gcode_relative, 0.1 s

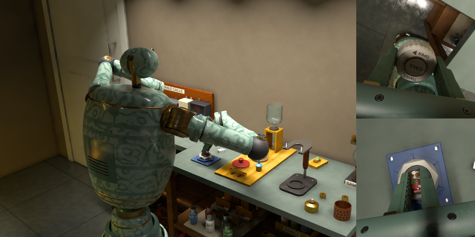R 418 -113 53, 4 49 -87, 100 -8 0, 14. L 393 168 126, 0 0 -100, 15 -99 -1, 52. Base. Camera -1014 -1180 929, 71 61 -37, 64 -77 -5

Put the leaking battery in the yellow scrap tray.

T1 G91 G1 X-0.1 Y0.0 Z1.9 A0.0 B0.0 C0.0 S0.0
T2 G91 G1 X0.0 Y0.0 Z0.0 A0.0 B0.0 C0.0 S42.4
